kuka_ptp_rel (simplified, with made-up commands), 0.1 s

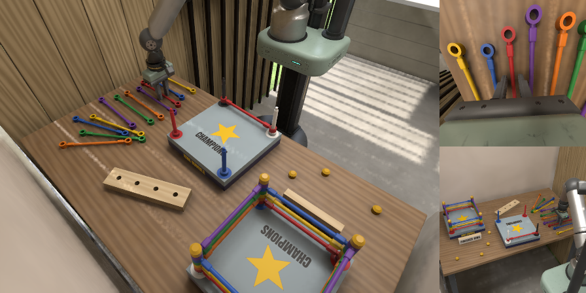R joints 13 52 -15 93 19 38 53, 554 -219 13, 0 0 -100, 100 -1 0, 24. Torso joints 506. Base. Camera 1035 531 654, -49 -46 -74, -67 74 -2

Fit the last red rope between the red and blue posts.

PTP_REL {A1 -0.04, A2 0.06, A3 -0.01, A4 -0.08, A5 0.01, A6 0.03, A7 0.05}
GRIP(0.0)
